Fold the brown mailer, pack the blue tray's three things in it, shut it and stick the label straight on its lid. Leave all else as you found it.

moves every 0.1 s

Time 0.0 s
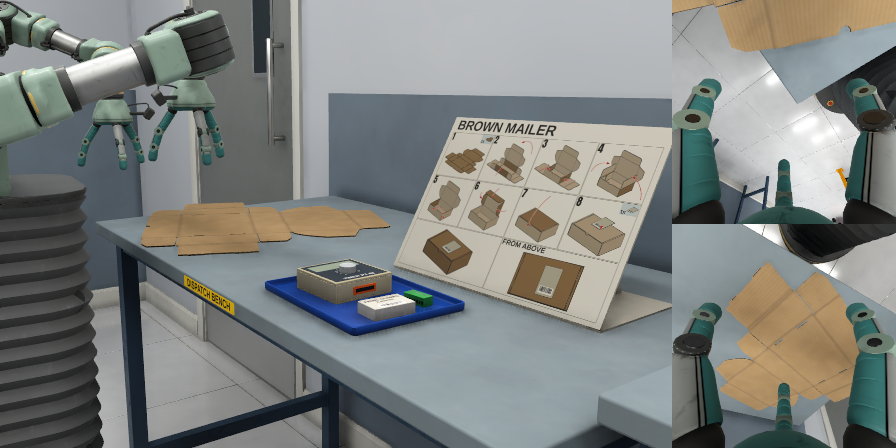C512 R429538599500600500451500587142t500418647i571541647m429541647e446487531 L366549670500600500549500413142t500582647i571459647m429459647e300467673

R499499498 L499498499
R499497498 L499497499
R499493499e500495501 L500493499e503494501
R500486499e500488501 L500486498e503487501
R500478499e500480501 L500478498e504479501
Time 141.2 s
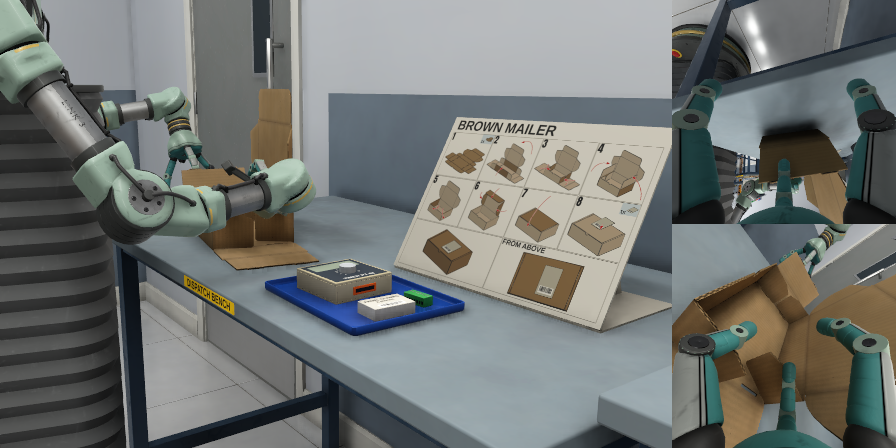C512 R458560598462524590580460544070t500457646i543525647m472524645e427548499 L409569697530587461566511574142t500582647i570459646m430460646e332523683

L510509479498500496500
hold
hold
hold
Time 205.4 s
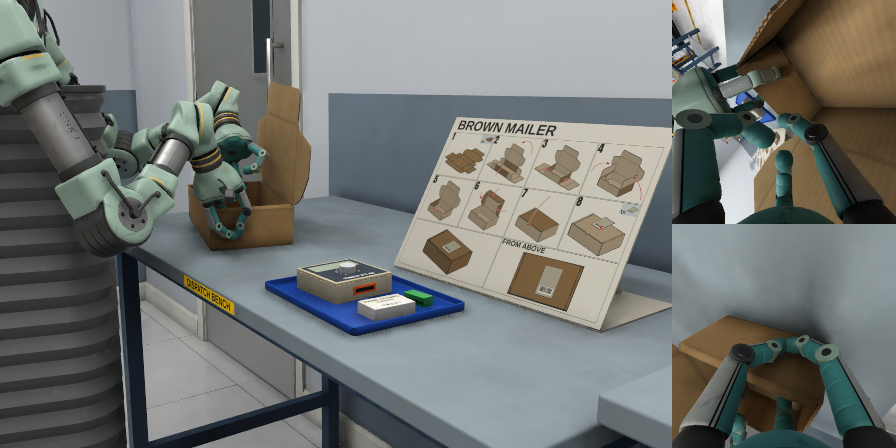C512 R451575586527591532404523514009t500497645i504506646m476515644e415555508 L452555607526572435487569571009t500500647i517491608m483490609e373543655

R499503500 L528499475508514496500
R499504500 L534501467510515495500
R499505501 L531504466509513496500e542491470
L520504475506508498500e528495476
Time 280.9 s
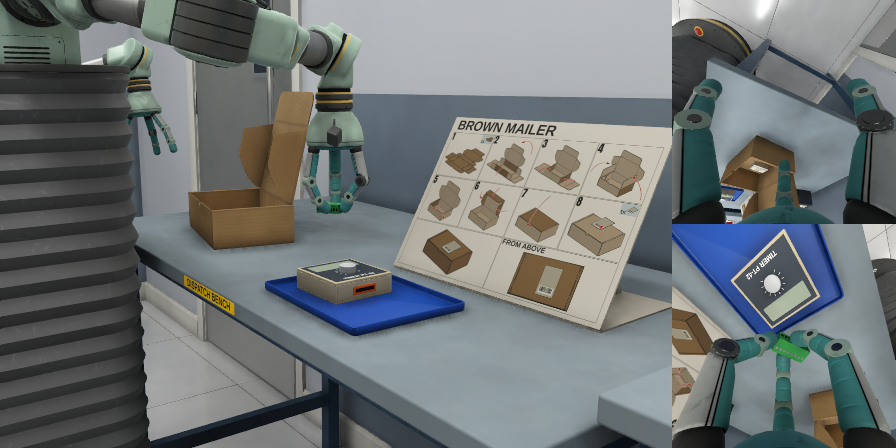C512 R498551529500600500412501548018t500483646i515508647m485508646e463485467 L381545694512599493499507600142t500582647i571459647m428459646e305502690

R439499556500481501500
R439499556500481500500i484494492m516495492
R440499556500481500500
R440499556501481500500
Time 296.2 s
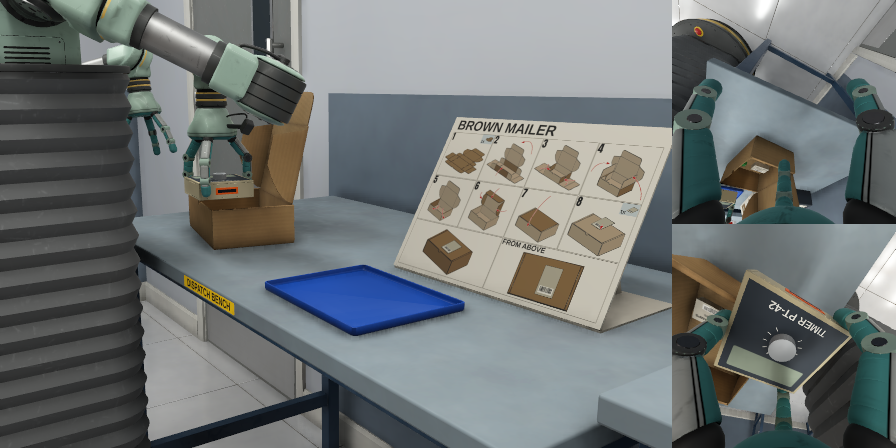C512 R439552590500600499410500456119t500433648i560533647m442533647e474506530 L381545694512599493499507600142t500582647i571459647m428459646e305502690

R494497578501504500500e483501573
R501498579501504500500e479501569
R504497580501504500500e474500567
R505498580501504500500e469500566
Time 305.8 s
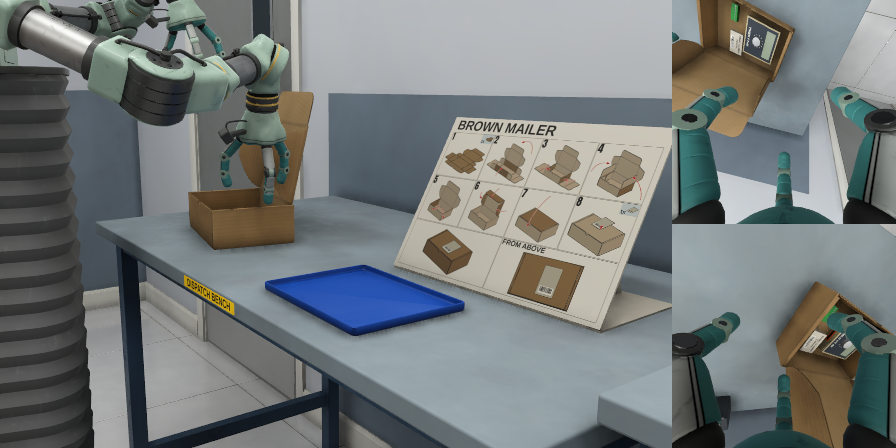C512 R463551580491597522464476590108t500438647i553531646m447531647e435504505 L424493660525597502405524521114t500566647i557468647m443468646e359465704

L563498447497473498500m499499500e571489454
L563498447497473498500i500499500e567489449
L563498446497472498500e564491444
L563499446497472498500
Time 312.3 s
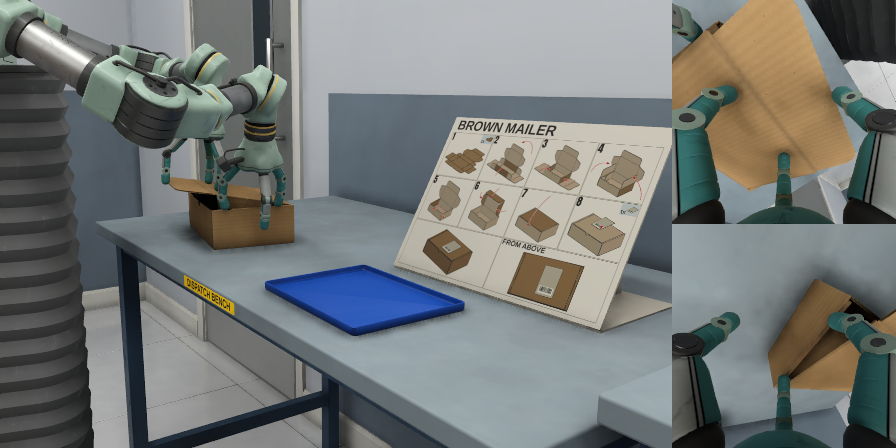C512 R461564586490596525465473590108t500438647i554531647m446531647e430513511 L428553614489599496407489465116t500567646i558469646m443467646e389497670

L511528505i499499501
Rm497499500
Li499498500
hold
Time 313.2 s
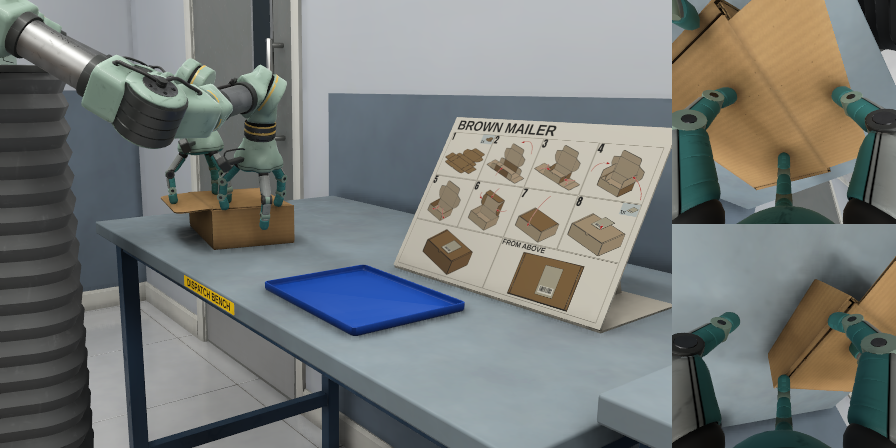C512 R461564586490596525465473590109t500438647i554531646m446531646e430513511 L431561615509600503407509465116t500567646i556466647m443467646e385505670

L500507499512500469500i501500500
L506508502512500469500
L515508505510500472500i501501500
L514507505508499478500t500496501
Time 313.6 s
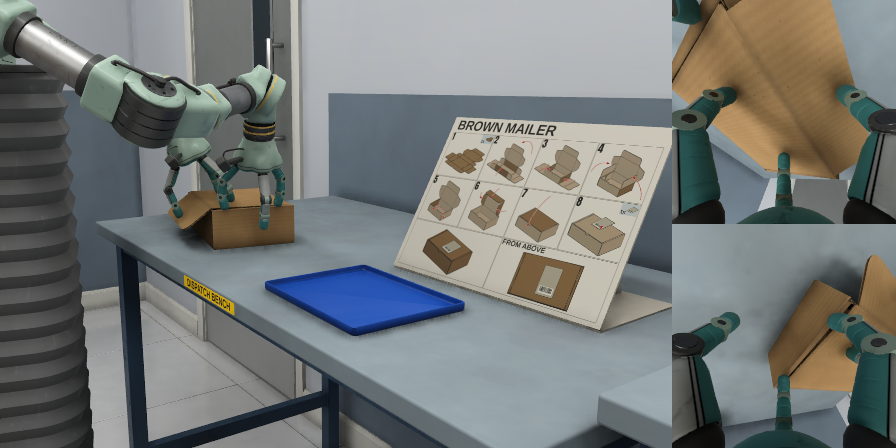C512 R461564586490596525466473590109t500438647i553531646m446531647e430513511 L433563616538591515415541468120t500572645i557467647m443467646e381511670

L503504501
L490501496503499491500t500491502
L480500492502500494500t500490502
L475501490t500491502
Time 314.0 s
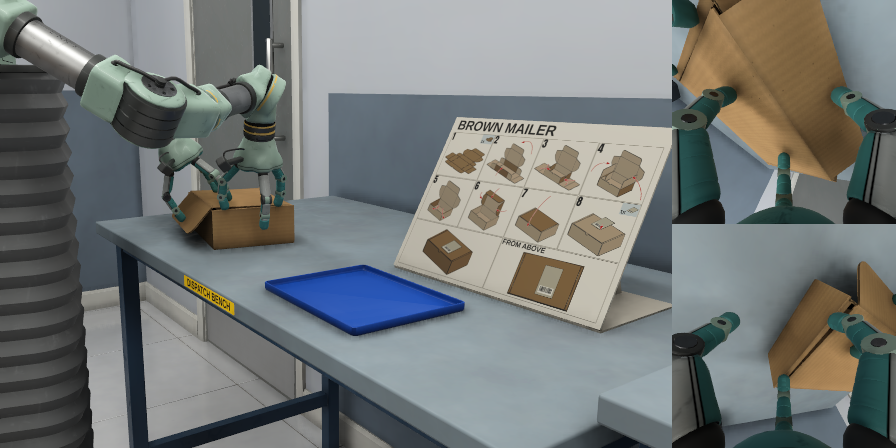C512 R461564586490596525465473590108t500438647i554531646m446531647e430513511 L431564615546587518419550469114t500564647i557467647m443467646e378515669

L473500489501500497500
L477500491
Rm497499500 L484500494t500501500
Lt500503500
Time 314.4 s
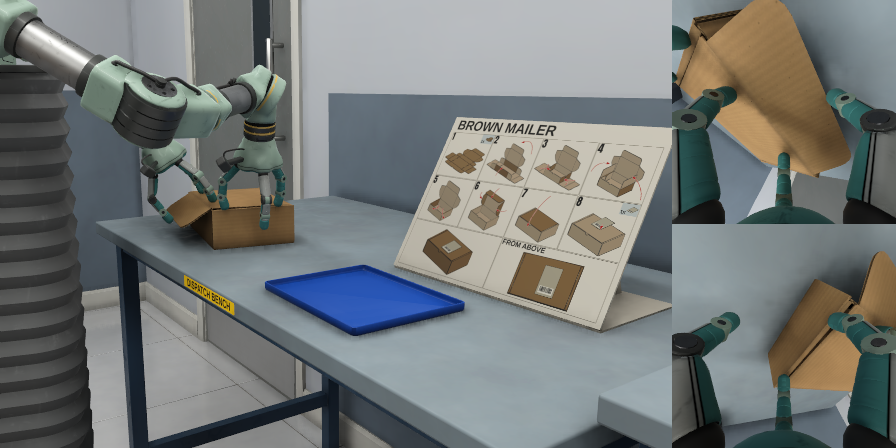C512 R461564586490596525465473590109t500438647i554531646m446531647e430513511 L424564612548586518420551469113t500561648i557467647m443467646e376519668

L497499499t500503499
Lt500504499
Ri497494502
hold
Rm497500500
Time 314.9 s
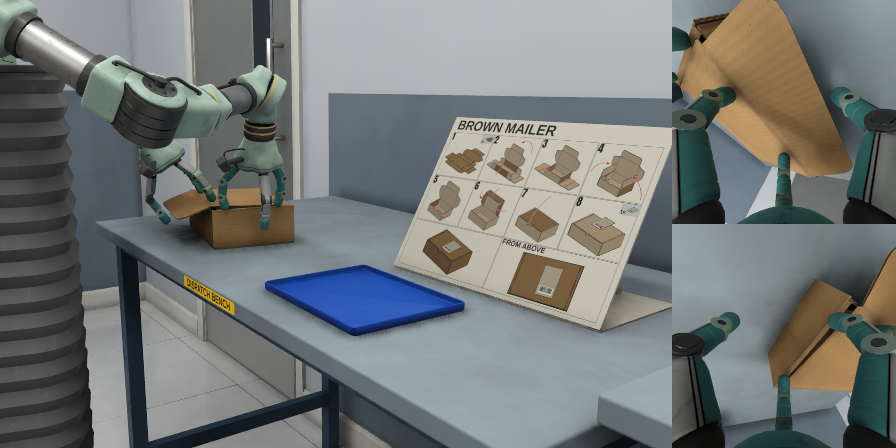C512 R461564586490596525465473590109t500438647i554531647m446531647e430513511 L424564612548586519420552469116t500566647i557466647m443467646e376519668

Li500502500
L500500499
hold
hold
Ri497493501
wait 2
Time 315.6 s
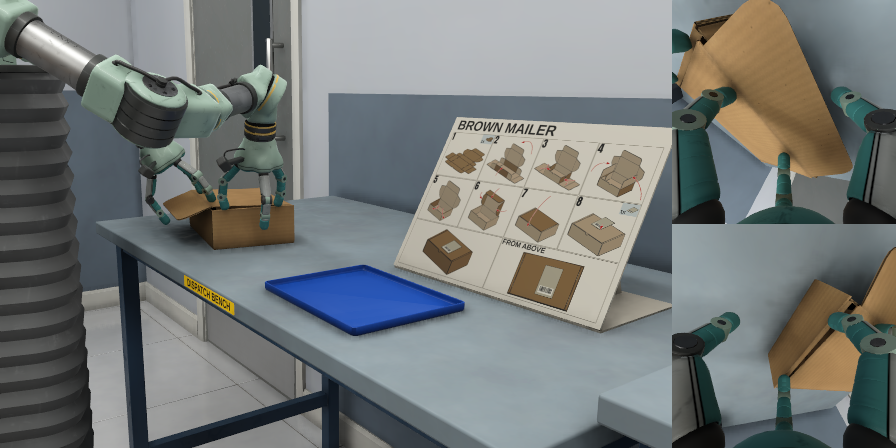C512 R461564586490596525466473590109t500438647i554531647m446531647e430513511 L424564612548586519420552469116t500566647i557467647m443467646e376519668

Rm497499500 L501496500496500511500i500502500
L503493501493500520500
L510491503491500523500
L515493505493500518500
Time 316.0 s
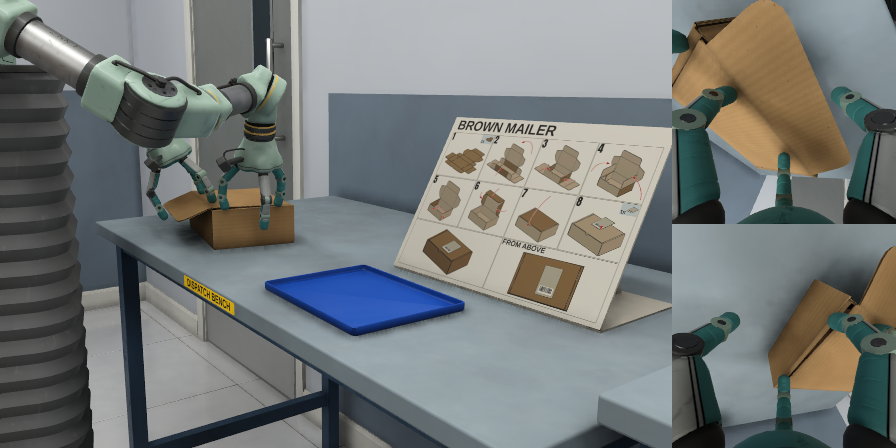C512 R461564586490596525466473590109t500438647i554531646m446531646e430513512 L425563612535593514413537467115t500566647i557468647m443467646e379515669

L514497505497499505500
L510500504503500493500
L505503503506500484500i500499500
L503503502508500480500
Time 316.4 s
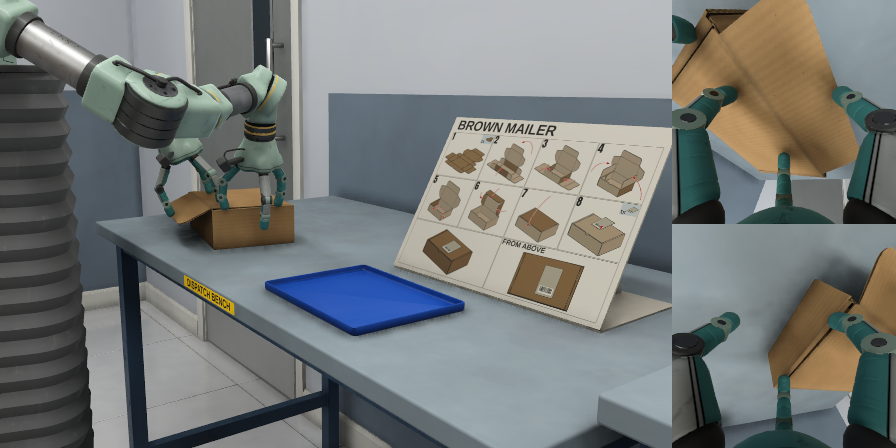C512 R461564586490596525466473590109t500438647i554531646m446531646e430513511 L428563613534593514413537466116t500567646i557468647m443467646e380514669

L503502502508500479500
L503501502508500479500
L504498502508500479500t500497500
L506496503508500480500
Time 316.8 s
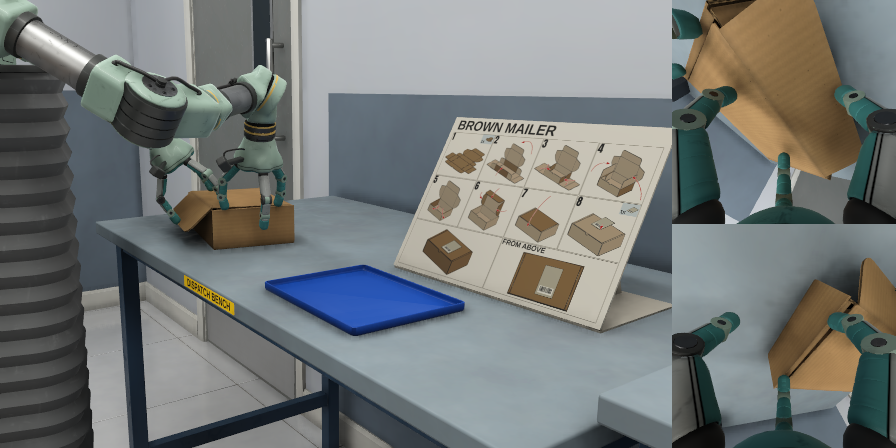C512 R461564586490596525466473590109t500438647i554531646m446531646e430513512 L430563614554582521424558470118t500570646i557468647m443467646e376520667

L510490504t500494501
L514485506502500494500t500492502
L517481507498500503500t500490502
L519479508496500510500t500489502
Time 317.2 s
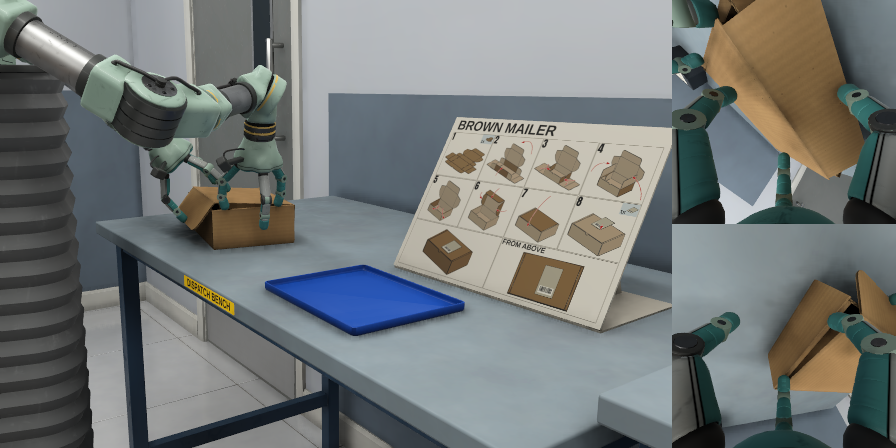C512 R461564586490596525466473590109t500438647i554531646m446531646e430513512 L433559615561576524429565473119t500570646i557468647m443467646e376520667

L519480508494500515500t500489502
Rm498500501 L518482508493500518500
L517484507492500519500t500491501
L515486506492500520500
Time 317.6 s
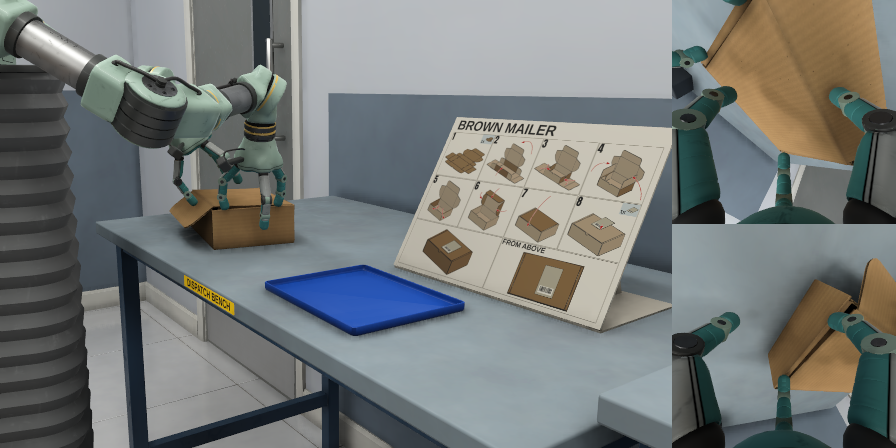C512 R461564586490596525466473590109t500438647i554531646m446531647e430513512 L438554617546587518419550469113t500562647i557468647m443467646e381511669

Ri497493502 L514488505492500520500t500497500
L512488505492500519500t500501500
L509491503494500514500t500502500
Lt500503500
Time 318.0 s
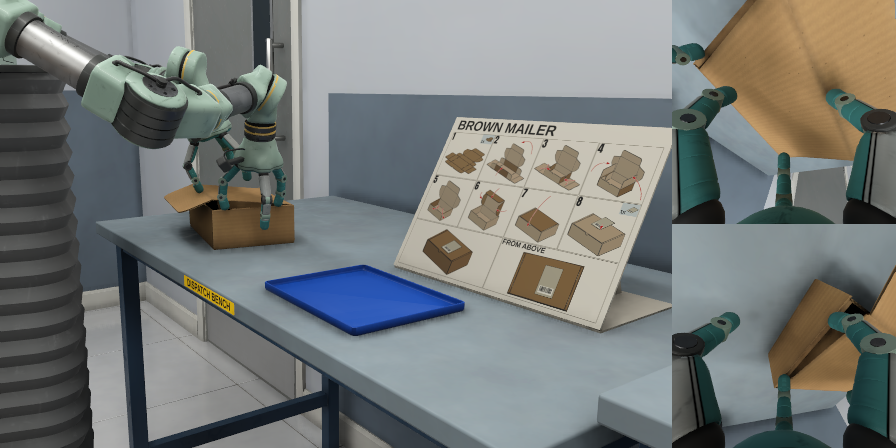C512 R461564586490596525466473590109t500438647i554531647m447531647e430513511 L442551619527596511411529466112t500561647i557468647m443467646e386504669

Rm497499500 Lt500503499
Lt500504499
Ri496493501
Lt500503500
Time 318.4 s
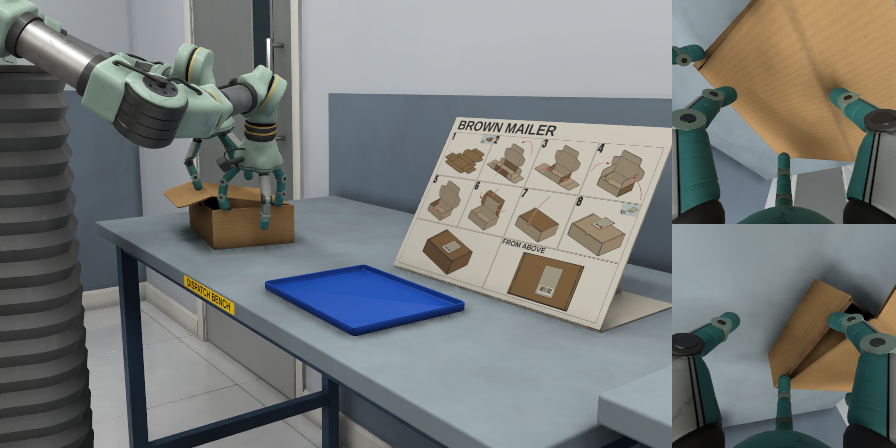C512 R461564586490596525466473590109t500438647i554531647m446531647e430513511 L442551618524597510410526465115t500565647i557468647m443467646e387503669

L499500501499499501500t500506500i503498500m497499500
L495502501498500505500t500515499i510494500m490494500
L491504502496500510500t500518499i513492500m487492500
L487506502495500513500t500515499
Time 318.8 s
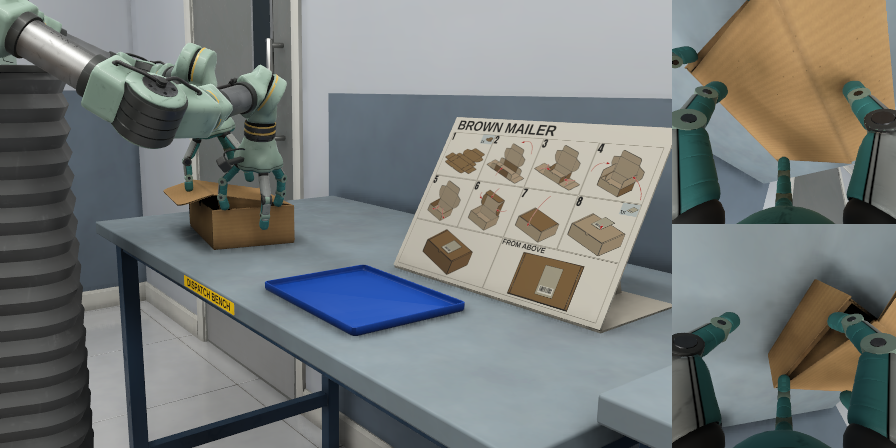C512 R461564586490596525466473590109t500438647i554531647m446531647e430513511 L440552619518598507409520465142t500581646i568461647m432460647e387503669

L486507501494500514500t500506500i505497500m495497500
L484507499495500511500t500502500
L484506498497500507500
L483505496t500498500
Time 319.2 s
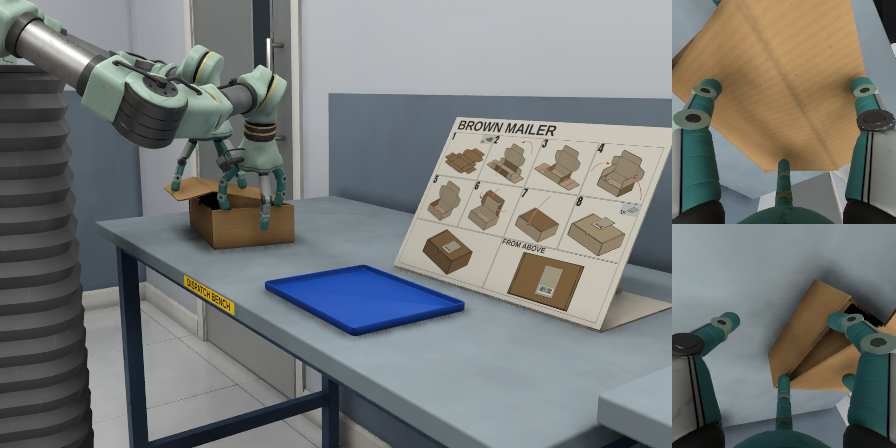C512 R461564586490596525466473590109t500438647i554531647m446531647e430513511 L435554618507600503407507464142t500585646i571459647m429459647e387502670

L482504495500500500500
L482504495501500498500
L483503494501500497500
L484504494502500494500
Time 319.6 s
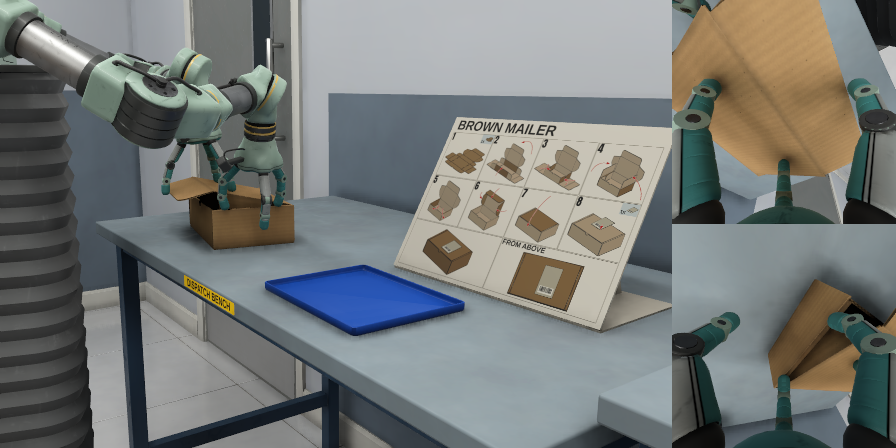C512 R461564586490596525466473590109t500438647i554531647m446531647e430513511 L430555616509600503407509464142t500583646i571459647m429459647e385503672

Ri496494501 L486504495503500492500t500499501e493511501
L491505497505500489500
L497505499505500488500
L500504500504500490500
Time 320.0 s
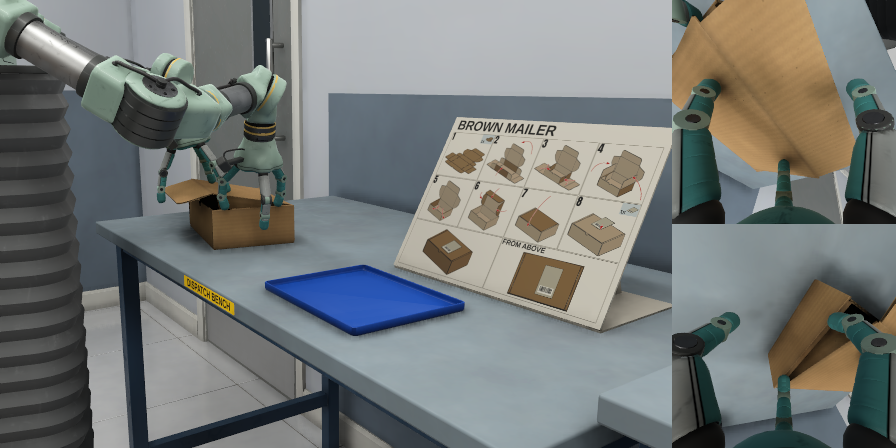C512 R461564586490596525466473590109t500438647i554531646m446531646e430513511 L428557615520598508409522465142t500582647i571458647m429459647e383506672

hold
L500501501
hold
hold
Ri496494502
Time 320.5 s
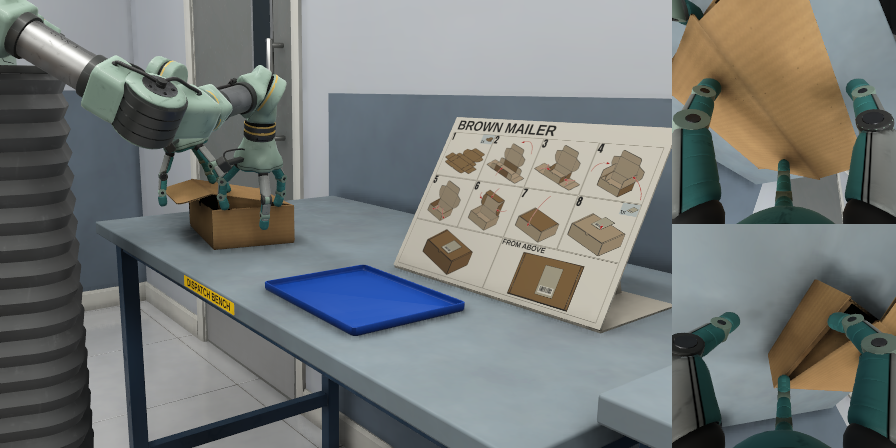C512 R461564586490596525466473590109t500438647i554531646m446531646e430513511 L428558616524597509410526465142t500582647i571459647m429459647e382508672

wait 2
L503500501500500501500
L507500502i499501500
L509501503501500497500
Rm498499501 L510501504503500492500
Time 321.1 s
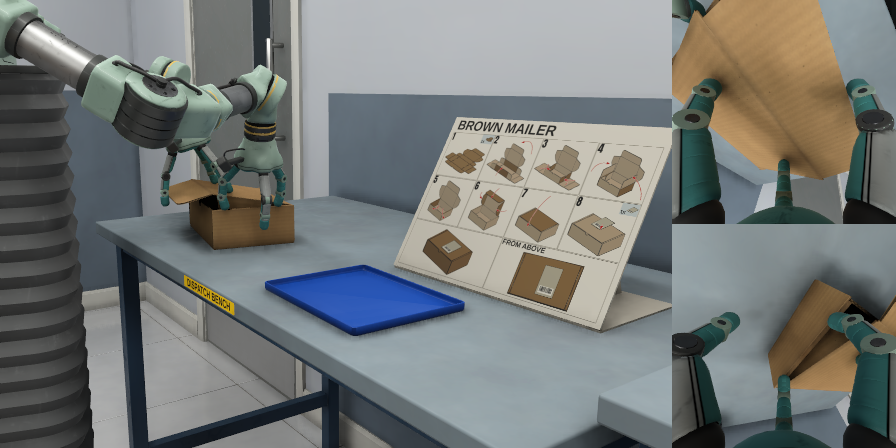C512 R461564586490596525466473590109t500438647i554531647m446531646e431513511 L430558616524597509410526465142t500582647i571460647m429459647e382508672

L510501505504500489500
L513499506505500489500
Ri497493502 L515497507504500491500
L517495507t500495501i500499500
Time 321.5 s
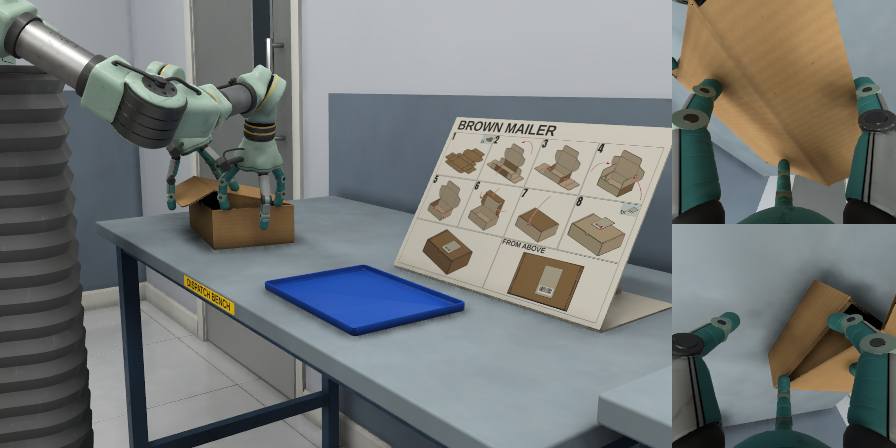C512 R461564586490596525466473590109t500438647i553531647m446531647e430513511 L433558617534593513413536466142t500586645i571460646m429459647e381510671

L518494508500499500500t500494502
L519493508498499504500t500492503
Ri497494501m499499500 L519493509497499507500t500491504i500500501
L520493509497500509500t500490504
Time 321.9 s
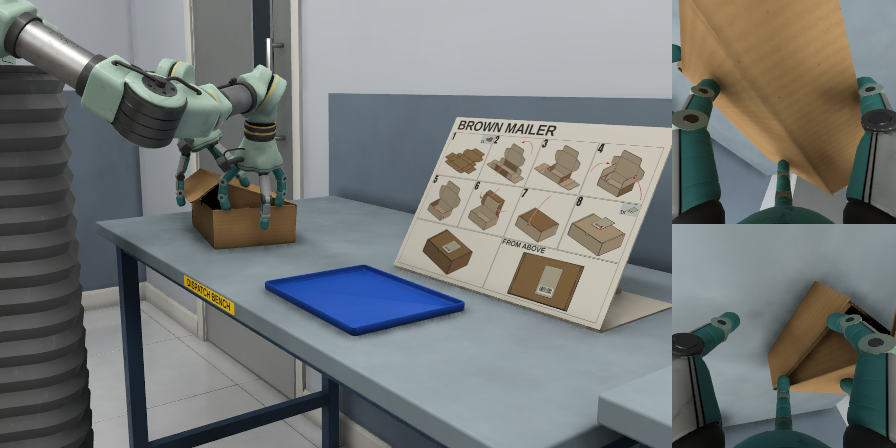C512 R461564586490596525466473590109t500438647i553531647m445531647e431513512 L438556619533594513413535466142t500587644i571458646m429458646e383508671

R497510499497500498500 L520493508496500511500t500489504
R497509499i499494500 L519494506495500512500t500488505i498503501m501503501
Ri500494501m503500500 L515495505495499509500t500487505
Ri501494501m504500500 Lt500486505i496505502m503505502
